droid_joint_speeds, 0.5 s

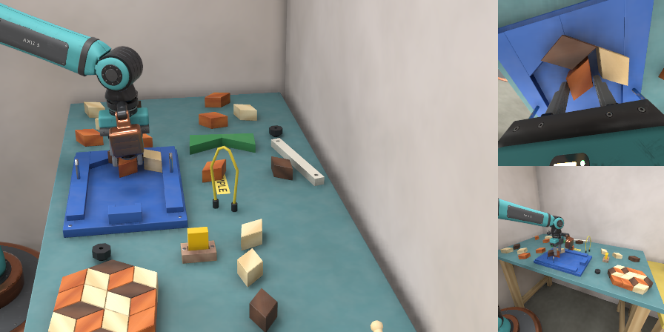R joints 37 -9 116 0 73 68, 449 -294 53, 0 1 -100, 97 -26 0, 46. Base. Camera 111 -1746 757, 37 82 -44, 91 -41 0

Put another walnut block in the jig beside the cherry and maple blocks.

[0.09, 0.02, -0.03, 0.00, 0.01, -0.09, 0.58, 0.000, 0.000, 0.000]
